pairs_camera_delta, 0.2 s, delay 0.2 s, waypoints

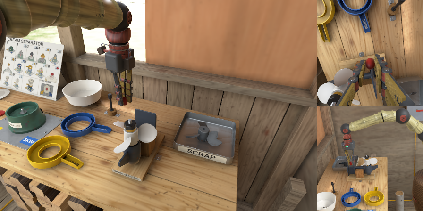R -130 -27 720, -3 83 55, 49 -47 73, 22. Camera 579, 3 -83 -55

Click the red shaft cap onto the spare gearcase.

position x=+26 y=+7 z=-97 rotation rx=-0.6 ry=+0.2 rz=-0.3 grip=-22
